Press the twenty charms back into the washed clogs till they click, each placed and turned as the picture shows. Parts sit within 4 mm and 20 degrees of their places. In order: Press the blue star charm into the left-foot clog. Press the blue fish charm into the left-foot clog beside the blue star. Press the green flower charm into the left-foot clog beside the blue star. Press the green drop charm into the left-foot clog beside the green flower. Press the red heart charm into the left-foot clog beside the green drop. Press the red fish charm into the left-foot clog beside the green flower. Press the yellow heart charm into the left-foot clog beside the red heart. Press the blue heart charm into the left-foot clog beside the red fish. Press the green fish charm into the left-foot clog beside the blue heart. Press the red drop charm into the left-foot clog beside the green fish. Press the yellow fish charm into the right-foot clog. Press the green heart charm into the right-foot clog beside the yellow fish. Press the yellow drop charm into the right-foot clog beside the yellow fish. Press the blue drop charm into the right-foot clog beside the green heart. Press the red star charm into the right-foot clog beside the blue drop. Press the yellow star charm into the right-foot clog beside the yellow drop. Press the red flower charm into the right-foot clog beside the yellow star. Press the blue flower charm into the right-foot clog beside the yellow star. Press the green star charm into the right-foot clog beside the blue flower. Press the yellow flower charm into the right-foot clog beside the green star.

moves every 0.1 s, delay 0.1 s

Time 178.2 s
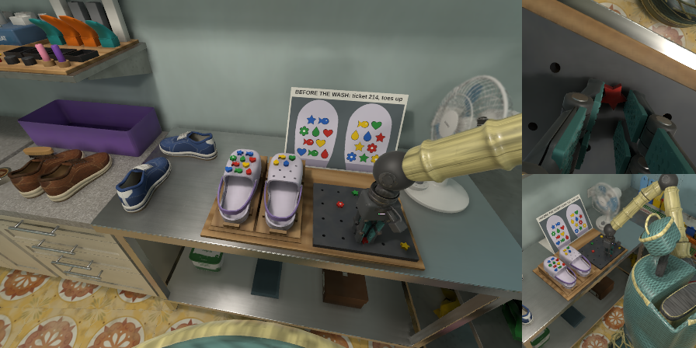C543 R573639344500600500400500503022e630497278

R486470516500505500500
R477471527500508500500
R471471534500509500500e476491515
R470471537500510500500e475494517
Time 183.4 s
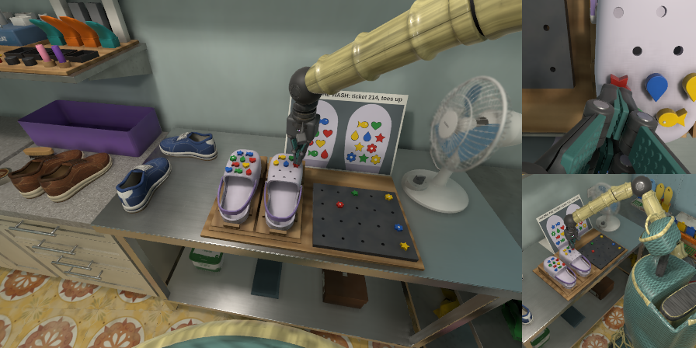C543 R531611395505599509412500547000e585492304

hold
hold
R501501501
hold
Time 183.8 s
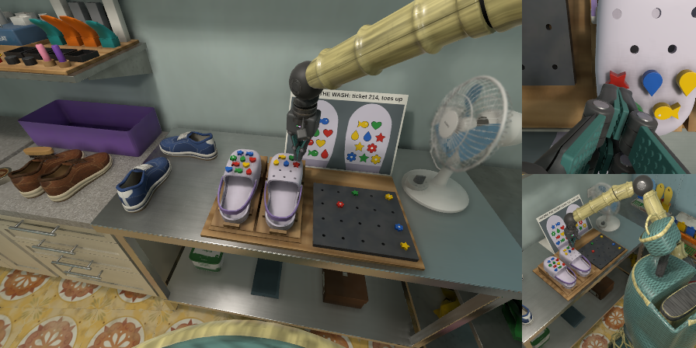C543 R531608395505599510412500547000e585491303

R502499497499500500535
R516498487495499503500
R532498475491497505500e544506488
R544501466493497504500e549503479
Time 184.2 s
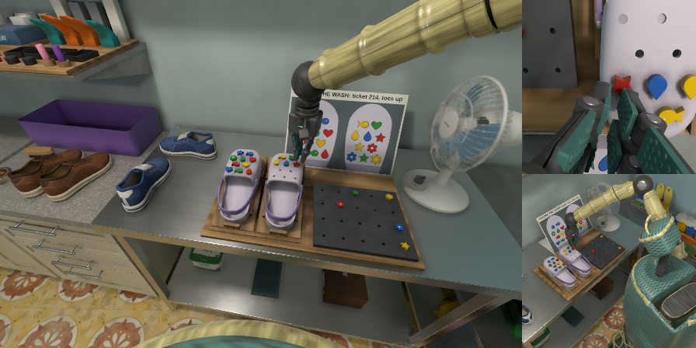C543 R534608392504600506412500547022e590491302

R549505462497497501500e545497472
R547508461499496500500
R546510462499496500500
R548515462499496500500e538500469
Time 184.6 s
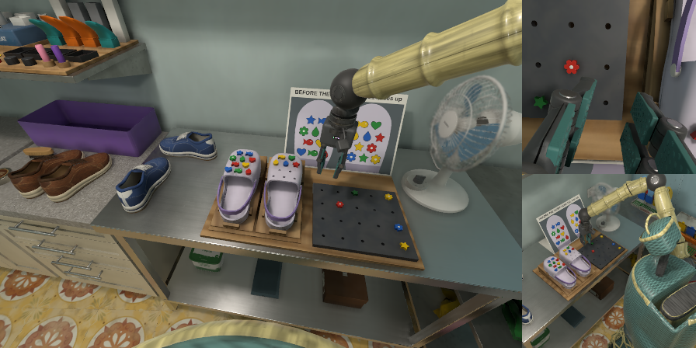C543 R556611375500600501409500541035e613490287

R548517463500496500500e538503469
R547519463499496500500e536504469
R545520463499496499500e533506471
R544522464499496499500e532507471
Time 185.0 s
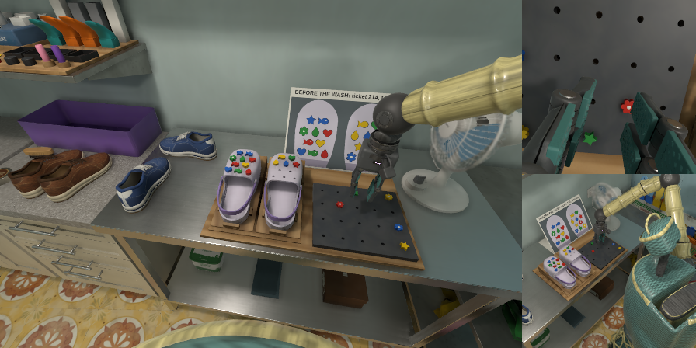C543 R574618361499600501407499536035e625491276

R543524466500496500500e530509472
R540524468500497500500e526510475
R534522472499497499500e522510479
R525518479499497499500e516508485
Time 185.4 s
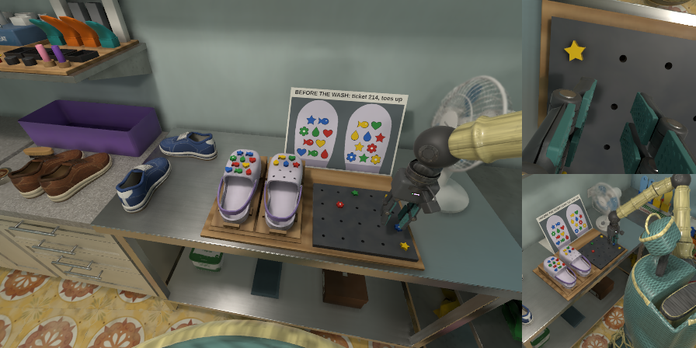C543 R595629344499600501405499530035e641496261

R517514486e511506490
R510507493
hold
hold
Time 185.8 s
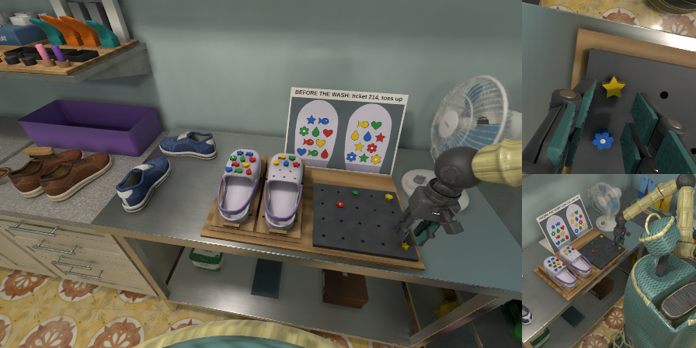C543 R601634338499600500404499528035e644498258

R499500500
hold
R499500500
hold
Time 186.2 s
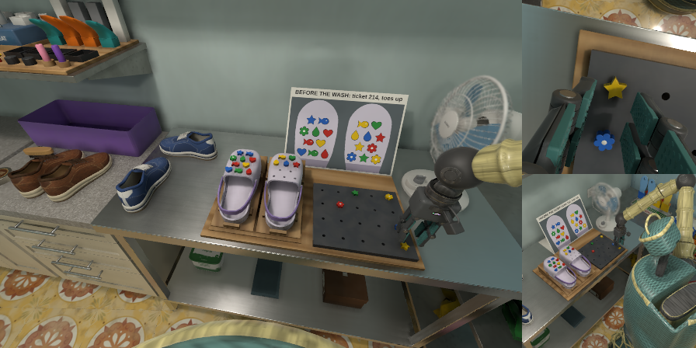C543 R602634338500600500404500528035e644498258

hold
hold
hold
R499509501
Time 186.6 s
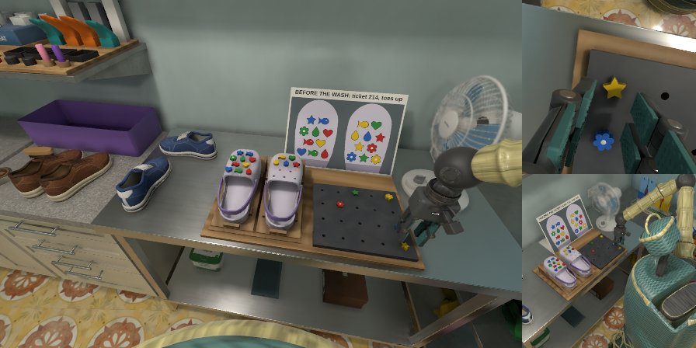C543 R601634338500600500404500528035e644498259

R499517501
R500517501
R500510500
R500504499
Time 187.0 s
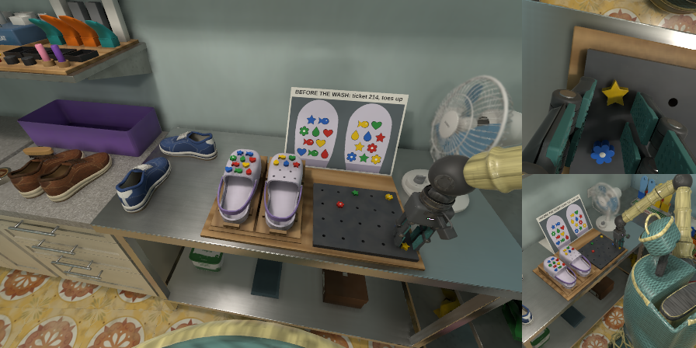C543 R601641339500600500404500528035e643500263

hold
hold
R499500500500500500483
hold
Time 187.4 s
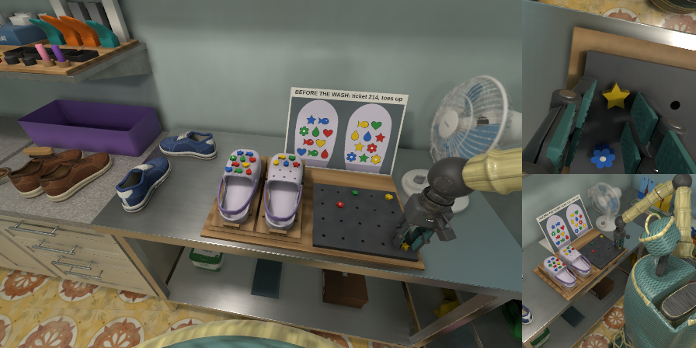C543 R601641339500600500404500528035e643500263

hold
hold
R500498501500500500494e502501498
R500487500e503497491
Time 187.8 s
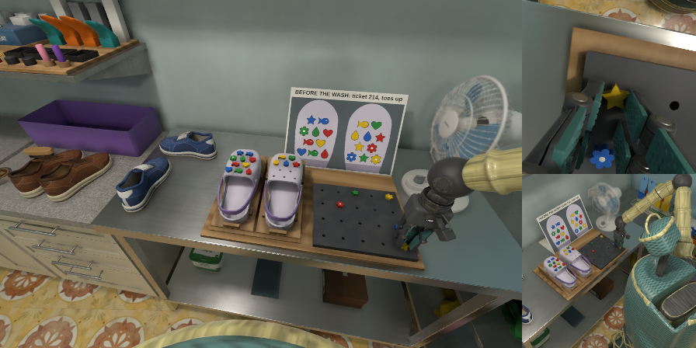C543 R601641339500600500404500528022e643500263

R498476501e500491486
R485470508501498500500e493488494
R471470517500496499500e486489507
R460472525500494499500e480490519
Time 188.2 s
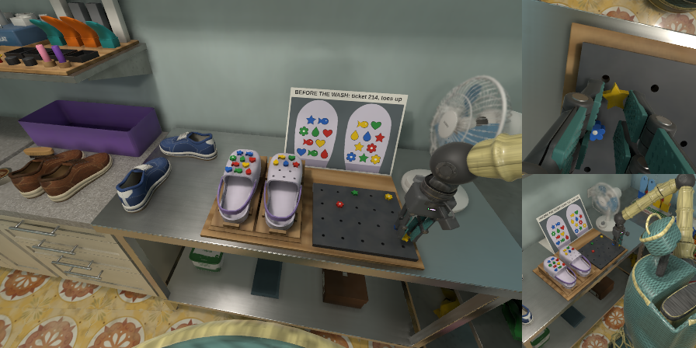C543 R595629342500600500403500526022e640496262

R455474528500493500500
R453476528500493501500
R452478528500493501500e474495528
R451480530500493501500e474498529
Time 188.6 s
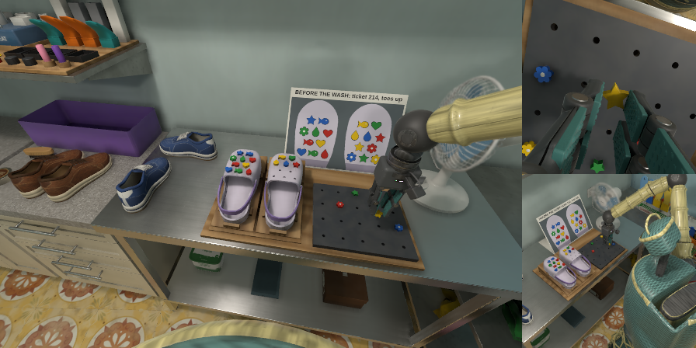C543 R575618355501600500401501515022e629492273

R449482531500493501500e471499530
R449484531500493500500e470501531
R449485530501493500500e469502530
R449486531501493501500e468503530
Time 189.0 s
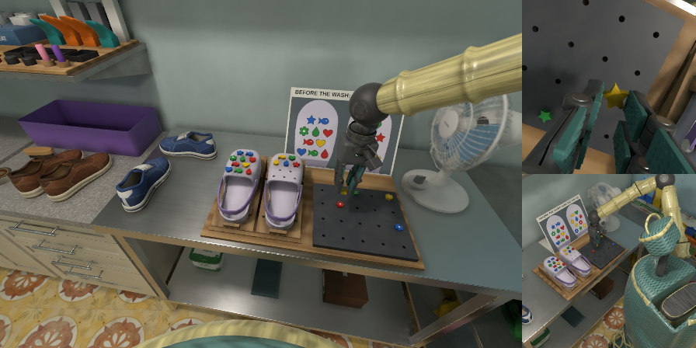C543 R556611366501600500400501506022e619491283

R449488531501493501500e467505530
R449490531500493500500e465507531
R449492530500493500500e464510530
R452495528501494500500e467511527
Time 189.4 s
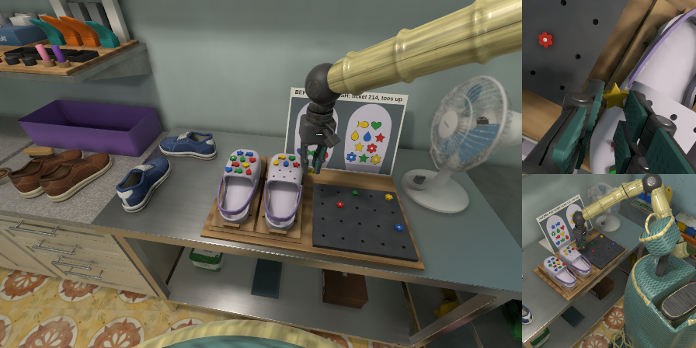C543 R531606382501600499400500494022e600495300

R458497525501495500500
R468498520501496501500
R477500514501497501500
R489500507
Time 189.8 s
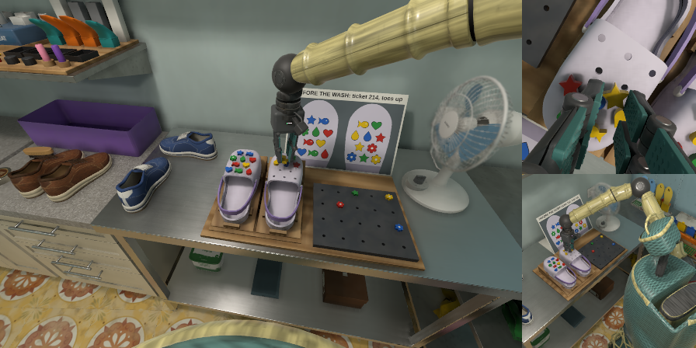C543 R516605391500600500401500487022e588499309

R497500502
hold
hold
hold
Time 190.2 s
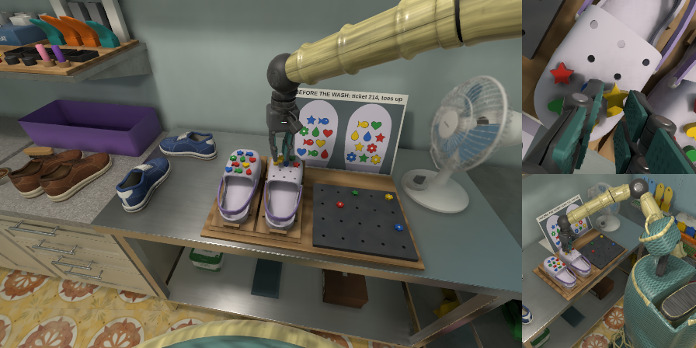C543 R515605391500600500401500487022e587499309

hold
R501499500
hold
R502500500
hold
